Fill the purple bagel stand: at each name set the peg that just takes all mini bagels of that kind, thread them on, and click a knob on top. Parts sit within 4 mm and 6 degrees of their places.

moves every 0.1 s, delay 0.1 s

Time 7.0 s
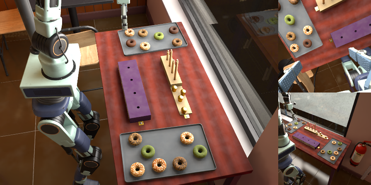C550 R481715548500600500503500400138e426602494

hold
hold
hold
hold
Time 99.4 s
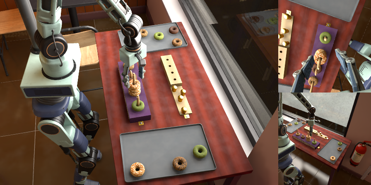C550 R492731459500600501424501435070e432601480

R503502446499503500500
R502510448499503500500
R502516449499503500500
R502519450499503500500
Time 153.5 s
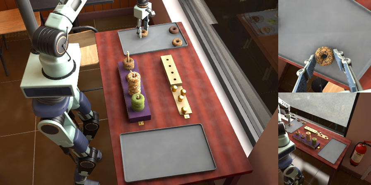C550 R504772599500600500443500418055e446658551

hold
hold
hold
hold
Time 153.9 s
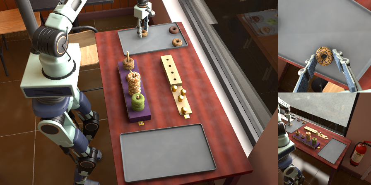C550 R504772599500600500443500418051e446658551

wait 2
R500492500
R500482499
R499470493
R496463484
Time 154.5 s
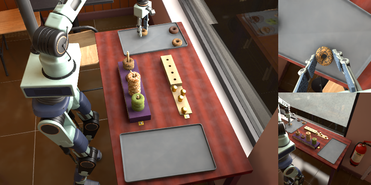C550 R504769599500600500443500418051e446655550

R492466471
R489473460
R489478453
R489479452
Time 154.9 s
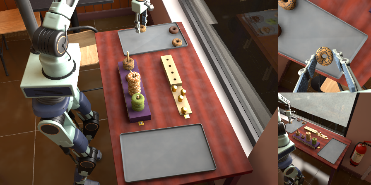C550 R500755587500600500443500418051e441638543

R488479452
R488479453
R488479452
R489479452e487472471
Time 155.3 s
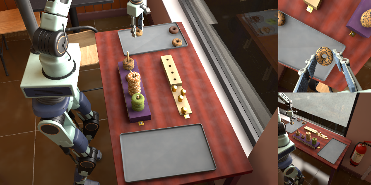C550 R495746566501600501443501418051e435622530

R489479453e486474469
R488479453e486476466
R488479451e486477464
R489482452
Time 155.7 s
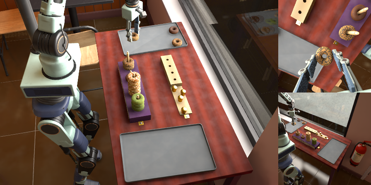C550 R490737545501600501443501418051e429610516

R489487454
R490492457
R493499469
R496505482
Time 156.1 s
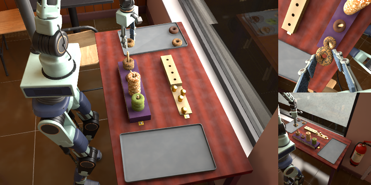C550 R485731525500600501443501418051e424602500

R499505492
R500502498
hold
hold
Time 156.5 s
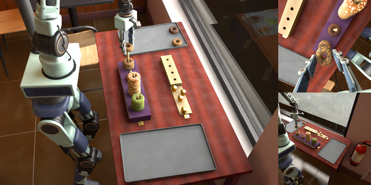C550 R484733520500600500443500418051e424602498

R499507498
R499514497
R499519497
R500522499
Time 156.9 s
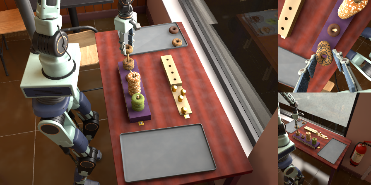C550 R483736519500600500443500418051e426603500

R500527500
R500529500
R500523500
R500515500501500500515
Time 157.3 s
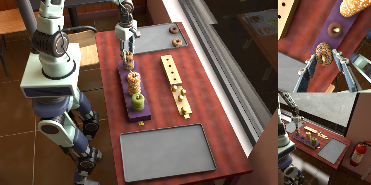C550 R483747519500600499443499418051e432607507

R500508500
R500503500
hold
hold
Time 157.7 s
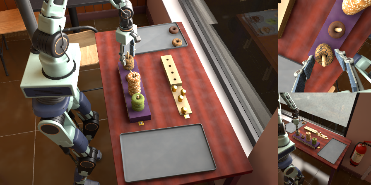C550 R483751519500600500443500418066e435609509

hold
R500492500
R501482500500500500504
R504470501500501500500
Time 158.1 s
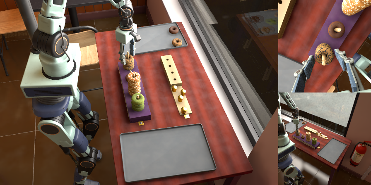C550 R483749519500600500443500418066e434608509

R509463501500503500500
R523469502500507500500e492497496
R538480504499512500500e508507513
R547499506499514500500e524517525
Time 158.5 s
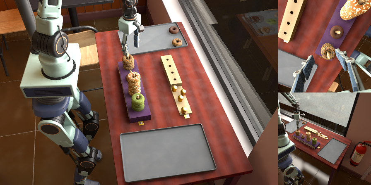C550 R490735520500600501437501423070e429604503

R549513505500514500500e534524530
R549520504500514500500
R548520505500514500500
R548520505500514499500
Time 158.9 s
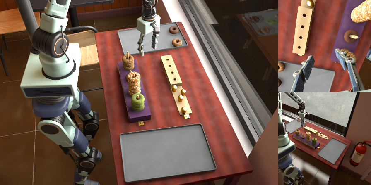C550 R511740522499600499422499438070e442614515

R548520505500514499500
R548519505501514499500
R548519505501514498500
R548519505500514498500
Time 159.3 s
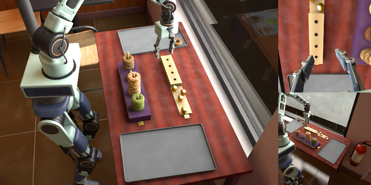C550 R532749524499600500410499456070e458629522

R548520505500514499500
R545518505501513499500
R541517504501511499500
R531512503501507499500
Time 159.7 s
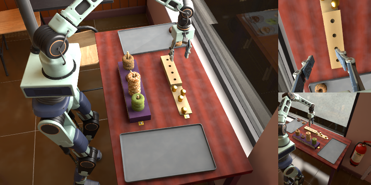C550 R552757526499600500403499475070e473646523

R520508502
R510503502
hold
hold
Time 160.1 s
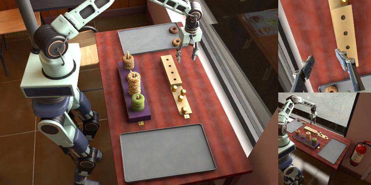C550 R560760527499600500402499479070e480656521

hold
B500501500
B499505500
B499510500
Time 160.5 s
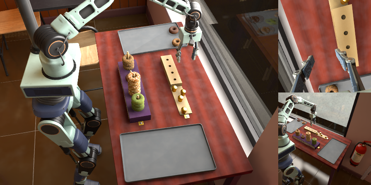C550 R560760527500600500402500479070e480656521

B498516500
B498521500
R500500500 B497526500
B497529500
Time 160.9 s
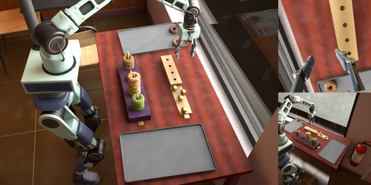C550 R559760534500600500402500479070e479656527

B497532499
B497534499
B496536500
B496536500
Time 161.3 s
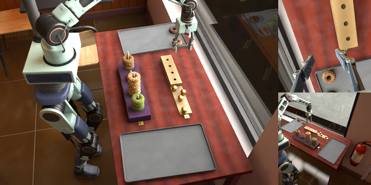C550 R557760548500600500402500479070e477656541

B496535500
B497534500
B497532500
B497529500
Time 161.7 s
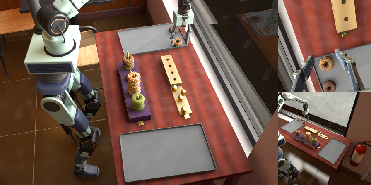C550 R555760564500600500402500479070e475656556

B497524500
B498520499
B498516499
B499510500
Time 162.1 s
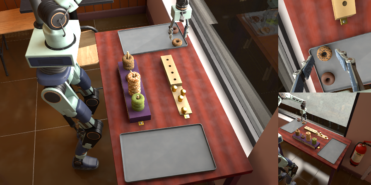C550 R554760574500600500402500479070e474656567

hold
hold
hold
hold
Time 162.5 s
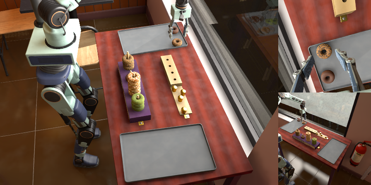C550 R554760575500600500402500479070e473656570

hold
R500507501
R501515501
R501523501
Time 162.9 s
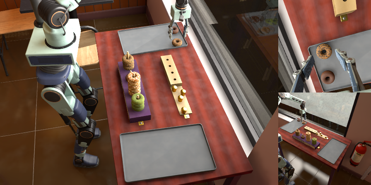C550 R554762576500600500402500479070e474656570

R501526501
R500523501
R500517500
R500508499
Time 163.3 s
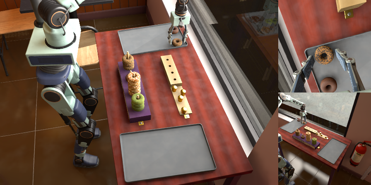C550 R554771576499600500402500479070e476662570

hold
hold
R500499501500500500480
hold
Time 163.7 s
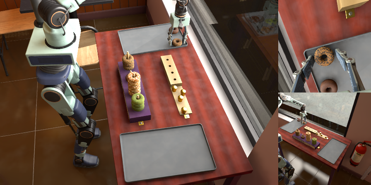C550 R554773576500600500402500479070e476663570

R500500500
hold
hold
hold
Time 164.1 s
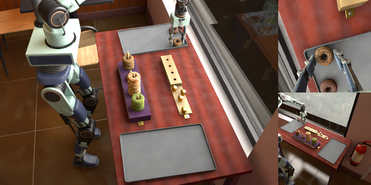C550 R554773576500600500402500479054e476663570

hold
hold
hold
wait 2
R500493500
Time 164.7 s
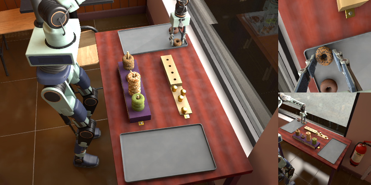C550 R554773576500600500402500479051e476663570

R500483499
R495471496
R488465490
R477468482
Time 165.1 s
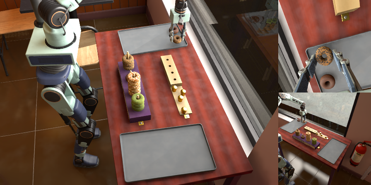C550 R552764575500600500402500479051e474658570

R468476474
R462480470e475460497
R462481469
R462482469
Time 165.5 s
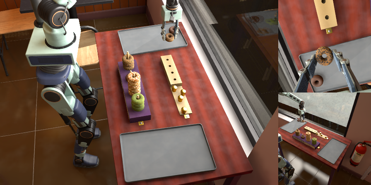C550 R538753564500600501402501479051e465640569

R462483469
R462482469
R462482470
R462482469
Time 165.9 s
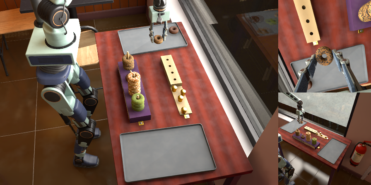C550 R522746550501600501402501479051e454625563

R463482469
R463482469
R463483470
R463483470
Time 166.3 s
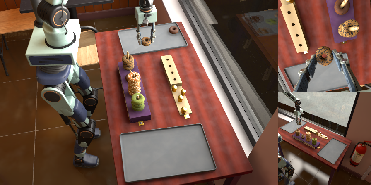C550 R505738537500600501402501479051e442612554

R463484469
R464488470
R467493473
R476499480
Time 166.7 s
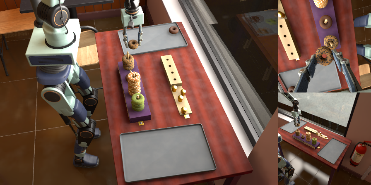C550 R489732524500600501402501479051e429603542

R486502487
R494502494
R499501498499500500500
hold
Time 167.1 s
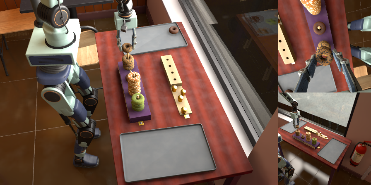C550 R483733519500600501402500479051e424601536

hold
R501507501e508504510
R501515501
R501520501
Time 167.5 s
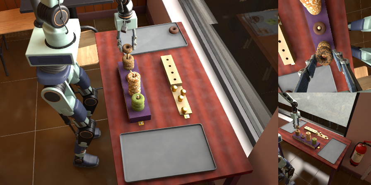C550 R483735519500600500402500479051e425601538

R501522500
R500521500
R500517500500500500515
R500509500
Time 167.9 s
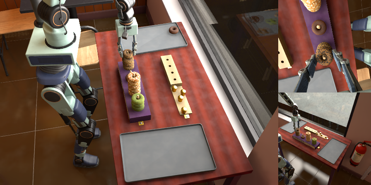C550 R484744520500600500402500479051e434605543

hold
hold
hold
hold
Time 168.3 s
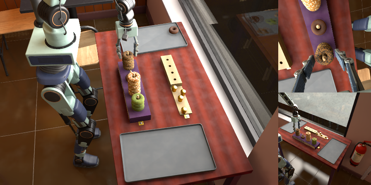C550 R484745520500600500402500479066e436606543

R500492500
R500482500500500500504
R502469502500499500500
R506462507500496500500
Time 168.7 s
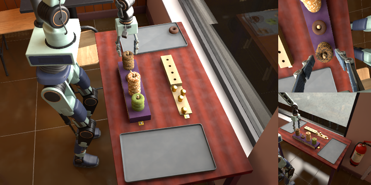C550 R484740520500600500402500479070e432604542

R516469520500491500500
R525482532500487500500
R531498539500484501500
R531509540500484501500
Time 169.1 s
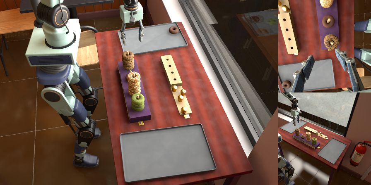C550 R492729530500600500407500464070e425602540

R531515540500484500500
R531516540501484499500
R531515540501484499500
R531515539501484500500e524521524
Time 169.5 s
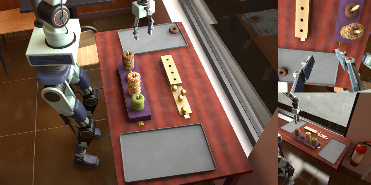C550 R505735547500600499418499443070e436609552

R531515539501484500500
R531515539501484499500
R532515540501483499500
R531515539501484499500
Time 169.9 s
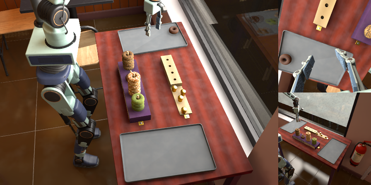C550 R519741564499600499435499424070e447619562

R531515539501484499500
R532515539501484499500
R532515540501484499500
R532516540501484499500
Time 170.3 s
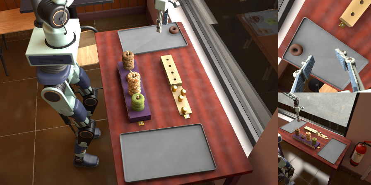C550 R533748581499600500455499411070e458632568

R531516539501484499500
R530516538501485499500
R528520535501487499500
R524522529500491499500
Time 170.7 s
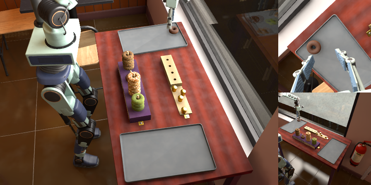C550 R546755598499600500477499403070e468649573

R516520518501495499500
R508516509
R503508503501500499500
R501503501
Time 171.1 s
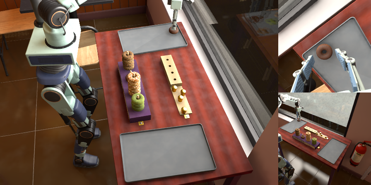C550 R552763605499600500483500401070e475666573

R500500500
hold
hold
hold
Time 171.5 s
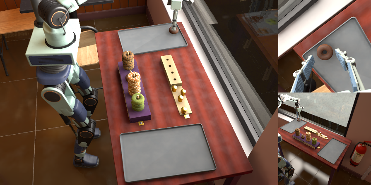C550 R552763605500600500483500401070e475666573

R500505500
R500511499
R500517499
R500519500
R500518500
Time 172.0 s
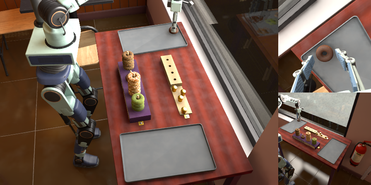C550 R552767605500600500483500401070e475668574

R500513500
R500506500
hold
hold
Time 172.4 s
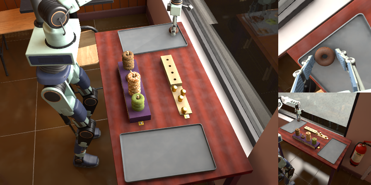C550 R552773605500600500483500401070e476672574

R500500500500500500480
hold
hold
hold
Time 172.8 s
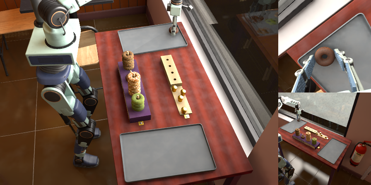C550 R552773605500600500483500401059e476672574

hold
R500500500
hold
hold
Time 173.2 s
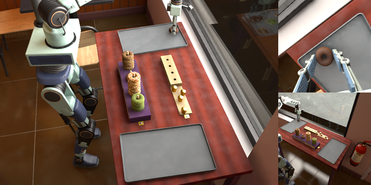C550 R552773605500600500483500401052e476672574

hold
hold
hold
R500491500
R499481498
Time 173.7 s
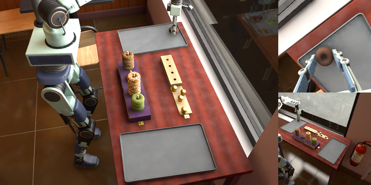C550 R552772605500600500483500401051e476672574

R492474487500502500500e489468502
R484474473500503500500
R478477462500504500500
R474481456500505500500
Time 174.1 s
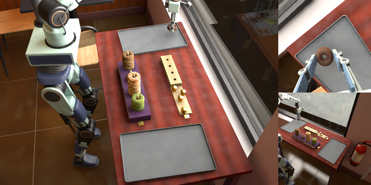C550 R547762597500600500480500402051e472658574

R472484454499505501500
R472484453499505501500
R473484453499506501500
R473484453499506501500
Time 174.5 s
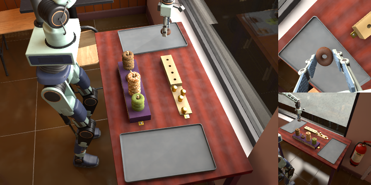C550 R535755577501600501473501404051e464638568

R473484453499505501500
R473484454499505501500
R473484454499506501500
R473485454499506501500e482477481
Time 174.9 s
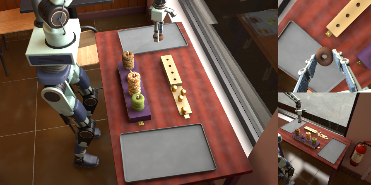C550 R523748557501600500465501406051e456624558

R473484453500505501500e482479480
R473484453500505501500
R473484453499505501500
R473485454499505501500
